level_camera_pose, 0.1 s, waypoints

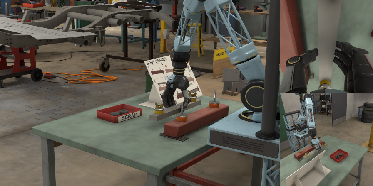R 192 651 2277, -3 100 2, -77 -4 64, 44, tips 0 -34 175, 30 33 178, 0 33 178, -30 33 178. Base. Camera 727, 0 25 97, 100 0 0
R548663819497600502423496564044t500500500i500500500m500500500r500500500 B500500500

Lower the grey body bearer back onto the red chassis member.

R556641813497600502423496564030t500522493i500487497m500487497r500487497 B499500500
